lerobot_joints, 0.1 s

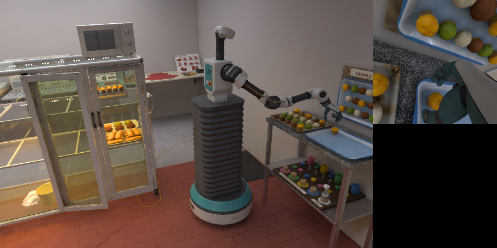R joints 44 25 59 9 -68 14, 618 -495 88, 0 0 -100, 89 -45 0, 55, tips 15 12 124, 24 82 125, 7 82 125, -10 40 64, -22 40 57. Torso joints 394. Base. Camera -850 -1792 807, 28 88 -38, 95 -32 -5
{"j1.pos": 44.2, "j2.pos": 25.0, "j3.pos": 59.0, "j4.pos": 9.3, "j5.pos": -68.2, "j6.pos": 14.5, "grip.pos": 58, "thumb_x.pos": 15.0, "thumb_y.pos": 11.6, "thumb_z.pos": 123.9, "index_x.pos": 23.8, "index_y.pos": 82.2, "index_z.pos": 125.5, "middle_x.pos": 6.6, "middle_y.pos": 82.1, "middle_z.pos": 124.9, "ring_x.pos": -9.8, "ring_y.pos": 39.7, "ring_z.pos": 64.4, "little_x.pos": -21.8, "little_y.pos": 40.2, "little_z.pos": 57.2, "t1.pos": 393.6, "forward.pos": 0.0, "left.pos": 0.0, "turn_left.pos": 0.0}

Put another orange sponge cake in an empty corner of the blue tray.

{"j1.pos": 41.7, "j2.pos": 22.7, "j3.pos": 65.7, "j4.pos": 13.4, "j5.pos": -71.1, "j6.pos": 6.8, "grip.pos": 58, "thumb_x.pos": 15.0, "thumb_y.pos": 11.7, "thumb_z.pos": 123.9, "index_x.pos": 23.8, "index_y.pos": 82.9, "index_z.pos": 125.3, "middle_x.pos": 6.6, "middle_y.pos": 81.5, "middle_z.pos": 125.0, "ring_x.pos": -9.8, "ring_y.pos": 39.7, "ring_z.pos": 65.9, "little_x.pos": -21.7, "little_y.pos": 40.2, "little_z.pos": 58.2, "t1.pos": 393.6, "forward.pos": 0.0, "left.pos": 0.0, "turn_left.pos": 0.0}
